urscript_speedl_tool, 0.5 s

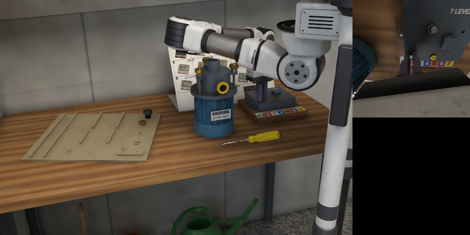R 285 584 1433, 0 100 0, 87 -1 49, 8. Base. Camera 663, -2 41 91, 100 5 0

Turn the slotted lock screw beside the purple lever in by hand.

speedl(in_tool([0.000, 0.000, 0.000, 0.00, 0.00, -0.01]), a=5)
rq_move(201)
set_base([0.000, 0.000, 0.000])
